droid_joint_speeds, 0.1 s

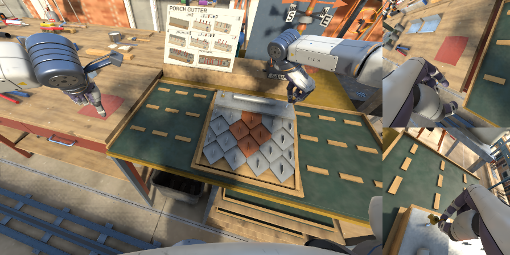R joints 105 44 -116 70 -97 112 -35, 572 -446 166, -1 -4 -100, -56 -83 4, 0, tips 15 40 124, 16 54 125, 6 45 62, -10 42 56, -22 41 51. L joints 123 54 -114 123 -109 86 -82, 511 248 230, 0 0 -100, -87 -50 0, 18, tips 15 -24 124, 15 -70 125, 6 -43 74, -10 -40 66, -22 -39 60. Torso joints 730. Base. Camera 127 -7 558, 65 -5 -76, -8 -100 0

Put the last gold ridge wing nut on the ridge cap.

[0.06, -0.12, -0.26, -0.09, 0.19, -0.06, 0.18, 0.99, 0.000, 0.000, 0.000, 0.000, 0.000, 0.000, 0.000, 0.000, 0.000, 0.000, 0.000, 0.000, 0.000, 0.000, 0.000, 0.02, -0.02, 0.01, 0.01, 0.02, 0.02, 0.02, 0.82, 0.000, 0.000, 0.000, 0.000, 0.000, 0.000, 0.000, 0.000, 0.000, 0.000, 0.000, 0.000, 0.000, 0.000, 0.000, -0.005, 0.000, 0.000, 0.00]
